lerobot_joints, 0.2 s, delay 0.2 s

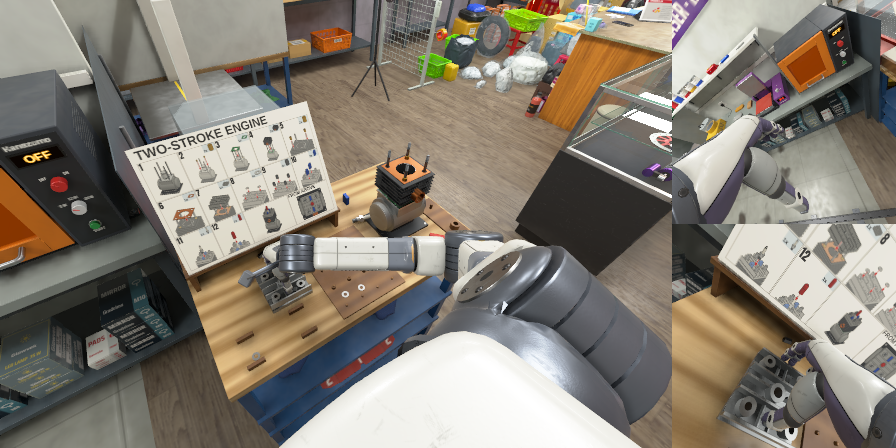R joints 21 46 -46 108 14 -69 62, 516 -252 32, 0 0 -100, 98 -20 0, 82, tips 15 -2 124, 24 95 125, 6 95 125, -10 40 66, -21 39 60. L joints -7 88 55 110 92 -100 19, 394 467 515, 0 0 -100, -100 0 0, 96, tips 15 12 123, 21 -106 124, 4 -106 125, -13 -107 122, -28 -104 102. Torso joints 775. Base. Head -44 47. Camera 107 -55 686, 49 -48 -73, -70 -72 0
{"right_j1.pos": 21.0, "right_j2.pos": 46.0, "right_j3.pos": -46.3, "right_j4.pos": 107.7, "right_j5.pos": 14.2, "right_j6.pos": -68.5, "right_j7.pos": 62.5, "right_grip.pos": 86, "right_thumb_x.pos": 15.3, "right_thumb_y.pos": -2.0, "right_thumb_z.pos": 124.0, "right_index_x.pos": 23.8, "right_index_y.pos": 95.2, "right_index_z.pos": 125.3, "right_middle_x.pos": 6.0, "right_middle_y.pos": 95.1, "right_middle_z.pos": 125.4, "right_ring_x.pos": -9.9, "right_ring_y.pos": 40.2, "right_ring_z.pos": 66.4, "right_little_x.pos": -21.5, "right_little_y.pos": 38.9, "right_little_z.pos": 60.0, "left_j1.pos": -7.0, "left_j2.pos": 88.3, "left_j3.pos": 54.6, "left_j4.pos": 110.0, "left_j5.pos": 92.5, "left_j6.pos": -100.4, "left_j7.pos": 18.9, "left_grip.pos": 100, "left_thumb_x.pos": 15.0, "left_thumb_y.pos": 12.0, "left_thumb_z.pos": 123.1, "left_index_x.pos": 21.1, "left_index_y.pos": -105.6, "left_index_z.pos": 124.2, "left_middle_x.pos": 4.0, "left_middle_y.pos": -106.2, "left_middle_z.pos": 125.3, "left_ring_x.pos": -12.6, "left_ring_y.pos": -106.9, "left_ring_z.pos": 121.5, "left_little_x.pos": -28.2, "left_little_y.pos": -104.4, "left_little_z.pos": 102.2, "t1.pos": 775.0, "forward.pos": 0.0, "left.pos": 0.0, "turn_left.pos": 0.0, "pan.pos": -44.1, "tilt.pos": 46.9}

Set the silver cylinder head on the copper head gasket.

{"right_j1.pos": 21.0, "right_j2.pos": 46.0, "right_j3.pos": -46.3, "right_j4.pos": 107.8, "right_j5.pos": 14.2, "right_j6.pos": -68.6, "right_j7.pos": 62.4, "right_grip.pos": 55, "right_thumb_x.pos": 15.3, "right_thumb_y.pos": 12.0, "right_thumb_z.pos": 124.0, "right_index_x.pos": 23.8, "right_index_y.pos": 83.2, "right_index_z.pos": 125.3, "right_middle_x.pos": 6.0, "right_middle_y.pos": 83.1, "right_middle_z.pos": 125.4, "right_ring_x.pos": -9.9, "right_ring_y.pos": 40.2, "right_ring_z.pos": 66.5, "right_little_x.pos": -20.9, "right_little_y.pos": 38.9, "right_little_z.pos": 59.2, "left_j1.pos": -7.0, "left_j2.pos": 88.3, "left_j3.pos": 54.6, "left_j4.pos": 110.0, "left_j5.pos": 92.5, "left_j6.pos": -100.4, "left_j7.pos": 18.9, "left_grip.pos": 100, "left_thumb_x.pos": 15.0, "left_thumb_y.pos": 12.0, "left_thumb_z.pos": 123.1, "left_index_x.pos": 21.1, "left_index_y.pos": -105.6, "left_index_z.pos": 124.2, "left_middle_x.pos": 4.0, "left_middle_y.pos": -106.2, "left_middle_z.pos": 125.3, "left_ring_x.pos": -12.6, "left_ring_y.pos": -106.9, "left_ring_z.pos": 121.5, "left_little_x.pos": -28.2, "left_little_y.pos": -104.4, "left_little_z.pos": 102.2, "t1.pos": 775.0, "forward.pos": 0.0, "left.pos": 0.0, "turn_left.pos": 0.0, "pan.pos": -44.1, "tilt.pos": 46.9}
